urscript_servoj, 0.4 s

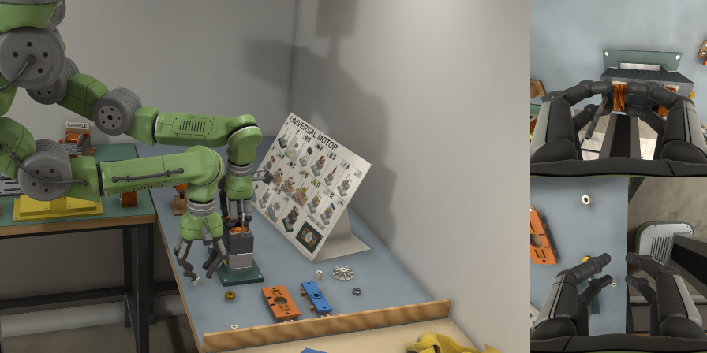R joints -1 -46 82 58 142 115 -37, 397 -196 910, 0 0 -100, -100 1 0, 20, tips 18 -18 146, 18 18 147, -18 18 146, -18 -18 146. L joints -27 12 46 36 132 120 -104, 526 -1 916, 0 13 -99, 0 -99 -13, 17, tips 19 17 129, 18 -17 130, -18 -17 131, -18 16 130. Torso joints 822. Base. Camera 123 -1384 1703, 30 86 -42, 95 -30 7
servoj([-0.0107, -0.8046, 1.4374, 1.0069, 2.4734, 2.0040, -0.6482]) # right
rq_move(215) # right
set_thumb([0.018, -0.018, 0.146]) # right
set_index([0.018, 0.018, 0.147]) # right
set_middle([-0.018, 0.018, 0.146]) # right
set_ring([-0.018, -0.018, 0.146]) # right
servoj([-0.4784, 0.2073, 0.7942, 0.6322, 2.3109, 2.0956, -1.8163]) # left
rq_move(220) # left
set_thumb([0.019, 0.017, 0.129]) # left
set_index([0.018, -0.017, 0.130]) # left
set_middle([-0.018, -0.017, 0.131]) # left
set_ring([-0.018, 0.016, 0.130]) # left
set_torso([0.822])
set_base([0.000, 0.000, 0.0000])

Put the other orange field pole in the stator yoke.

servoj([-0.0100, -0.8039, 1.4378, 1.0062, 2.4733, 2.0046, -0.6492]) # right
rq_move(214) # right
set_thumb([0.019, -0.018, 0.147]) # right
set_index([0.018, 0.017, 0.146]) # right
set_middle([-0.018, 0.017, 0.146]) # right
set_ring([-0.018, -0.018, 0.147]) # right
servoj([-0.4789, 0.2104, 0.7901, 0.6286, 2.3106, 2.0942, -1.8156]) # left
rq_move(191) # left
set_thumb([0.019, 0.026, 0.131]) # left
set_index([0.018, -0.022, 0.130]) # left
set_middle([-0.018, -0.022, 0.131]) # left
set_ring([-0.018, 0.025, 0.131]) # left
set_base([0.000, 0.000, -0.0001])
